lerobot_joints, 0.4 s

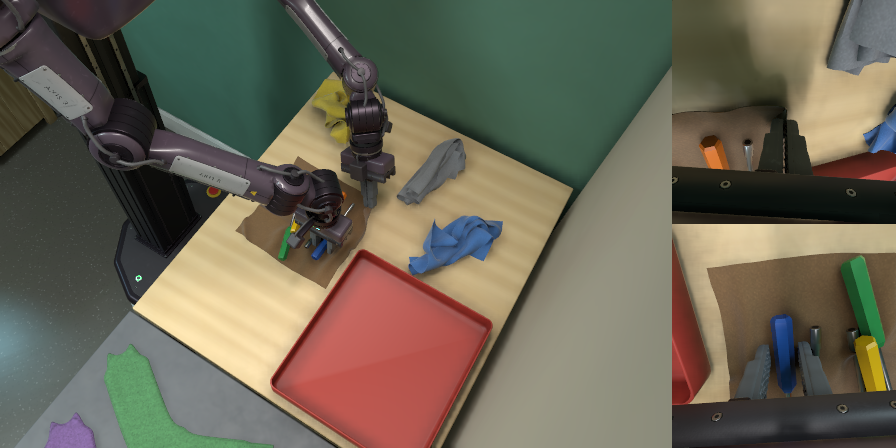R joints 24 -6 -31 44 -17 -66 -43, 488 -19 815, 2 0 -100, -100 0 -2, 26. L joints 13 14 -23 62 -33 -36 -42, 519 123 823, 32 -31 -89, 94 -1 34, 2. Torso joints 947. Base. Camera 799 -510 1957, -24 42 -88, 85 53 2
{"right_j1.pos": 23.7, "right_j2.pos": -5.6, "right_j3.pos": -31.2, "right_j4.pos": 44.5, "right_j5.pos": -17.2, "right_j6.pos": -65.7, "right_j7.pos": -43.4, "right_grip.pos": 24, "left_j1.pos": 12.5, "left_j2.pos": 14.4, "left_j3.pos": -23.3, "left_j4.pos": 61.8, "left_j5.pos": -33.1, "left_j6.pos": -35.6, "left_j7.pos": -41.5, "left_grip.pos": 2, "t1.pos": 946.7, "forward.pos": 0.0, "left.pos": 0.0, "turn_left.pos": 0.0}

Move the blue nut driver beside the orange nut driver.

{"right_j1.pos": 21.3, "right_j2.pos": -4.3, "right_j3.pos": -29.8, "right_j4.pos": 52.0, "right_j5.pos": -19.3, "right_j6.pos": -70.6, "right_j7.pos": -42.3, "right_grip.pos": 24, "left_j1.pos": 12.5, "left_j2.pos": 14.4, "left_j3.pos": -23.3, "left_j4.pos": 61.9, "left_j5.pos": -33.0, "left_j6.pos": -35.6, "left_j7.pos": -41.6, "left_grip.pos": 0, "t1.pos": 946.7, "forward.pos": -0.1, "left.pos": -0.1, "turn_left.pos": 0.0}
